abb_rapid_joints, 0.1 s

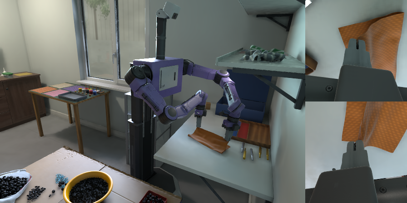R joints 44 -7 98 90 -93 -130 120, 306 140 64, 6 -5 -100, 27 -96 6, 2. L joints 81 26 76 80 -66 -85 47, 528 98 67, -7 -4 -100, -52 -85 7, 2. Torso joints 819. Base. Camera 842 -967 651, -62 71 -33, 75 67 2
T_ROB_R: MoveAbsJ [43.6,-6.9,97.9,90.2,-93.4,-130.0,119.7], vmax, fine, tool0;
T_ROB_R: g_MoveTo 1.8;
T_ROB_L: MoveAbsJ [80.9,26.1,76.3,79.6,-65.7,-85.4,47.4], vmax, fine, tool0;
T_ROB_L: g_MoveTo 1.8;
Set_torso [819.5];
Set_base [0.0,0.0,0.0];

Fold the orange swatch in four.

T_ROB_R: MoveAbsJ [43.2,-7.9,96.9,87.3,-95.4,-126.8,111.2], vmax, fine, tool0;
T_ROB_R: g_MoveTo 3.9;
T_ROB_L: MoveAbsJ [79.2,27.3,76.5,79.1,-68.1,-83.3,39.7], vmax, fine, tool0;
T_ROB_L: g_MoveTo 0.0;
Set_base [-0.2,0.0,0.0];
